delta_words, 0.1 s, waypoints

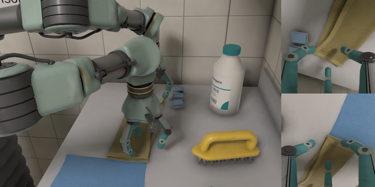R -15 464 526, 0 100 0, -98 0 22, 70, tips 0 -43 147, 37 22 147, -37 22 147. L 13 463 766, 0 100 0, -68 0 -73, 71, tips 0 43 146, 38 -22 147, -38 -22 147. Camera 507, -3 52 86, 100 5 0

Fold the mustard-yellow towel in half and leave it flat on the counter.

R right 6 up 7 near 2 tipnear 1 tipright 1 open 1t500500500i500500500m500500500 L right 6 up 6 near 1 tipaway 0 open 1t500501500i500500500m500500500
